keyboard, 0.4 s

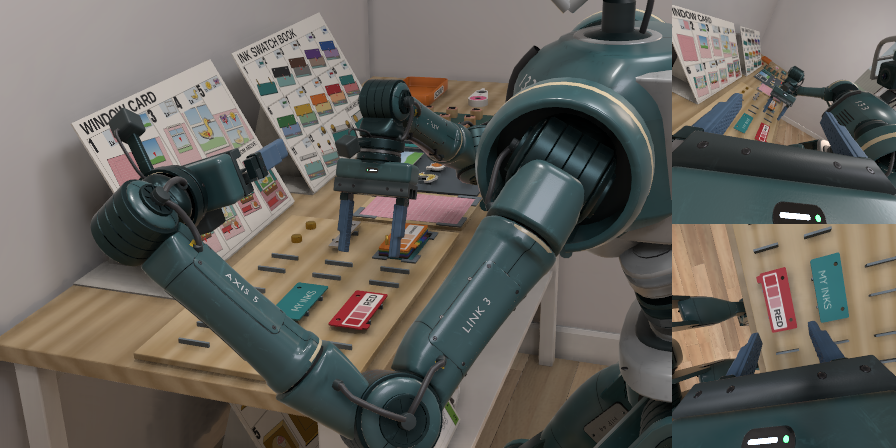R 22 561 1304, -15 91 -39, -93 0 37, 65. L -131 340 1027, 31 7 95, 90 -33 -27, 110. Base. Camera 652, -2 37 93, 100 5 0

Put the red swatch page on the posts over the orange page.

R> a17 f22 s52 i1
